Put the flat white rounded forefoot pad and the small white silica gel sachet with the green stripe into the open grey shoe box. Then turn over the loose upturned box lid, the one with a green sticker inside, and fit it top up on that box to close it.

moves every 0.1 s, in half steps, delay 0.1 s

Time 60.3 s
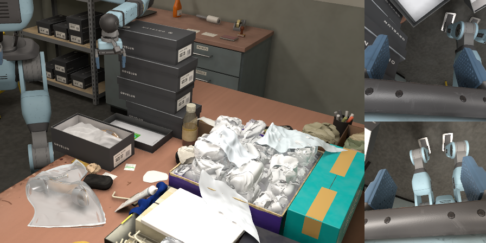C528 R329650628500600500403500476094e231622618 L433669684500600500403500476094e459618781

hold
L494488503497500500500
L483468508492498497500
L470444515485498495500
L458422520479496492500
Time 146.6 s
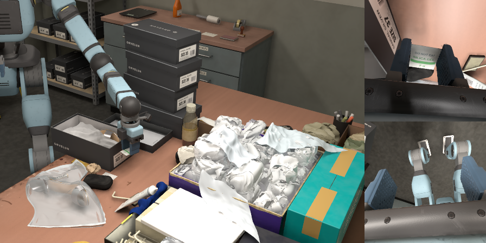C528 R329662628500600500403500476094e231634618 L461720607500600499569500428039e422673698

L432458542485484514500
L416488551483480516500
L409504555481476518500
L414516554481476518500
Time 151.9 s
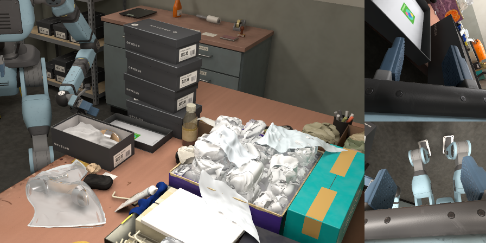C528 R329662628500600500403500476094e231634618 L410728700587504450467431436056e385690815

hold
hold
L500500500529500484500
L500500500559502466500
L500500500578504457500
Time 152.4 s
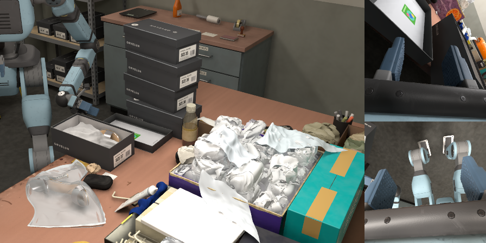C528 R329662628500600500403500476094e231634618 L410728700587504451463438430056e385690815

L500500500586504452500e516498496
L500500500588504450500
L501500499588504450500
L500500500588504450500
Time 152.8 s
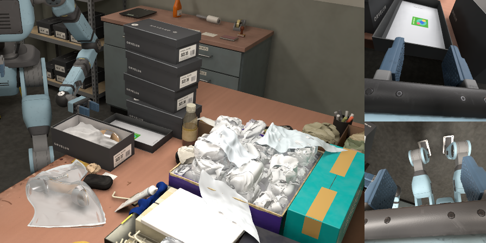C528 R329662628500600500403500476094e231634618 L409729700587504450450506413056e387689814

L500500500589506449500
L500500500589506449500
L500500500589504449500e514498495
L500500500589504449500
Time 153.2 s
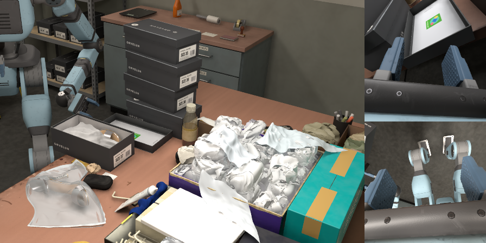C528 R329662628500600500403500476094e231634618 L410729700586504450464574444056e389689814

L500500500588504450500
L500500500588504450500
L500500497589504449500
L500500497589504449500
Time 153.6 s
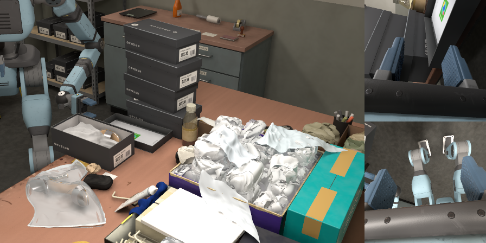C528 R329662628500600500403500476094e231634618 L409729700586504450499600506056e392688813

L500500500588504450500e519498493
L499500501589504449500
L500500500589506449500
L501500501588504450500
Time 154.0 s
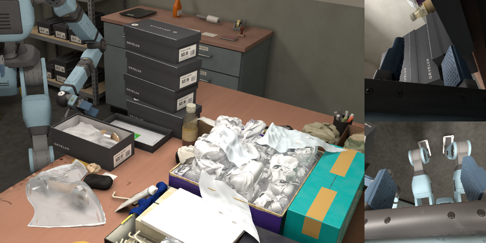C528 R329662628500600500403500476094e231634618 L409729700586504450535567566056e395688812

L500500500588504450500
L500500500589504449500
L500500500589504449500
L500500500589504449500e521496491
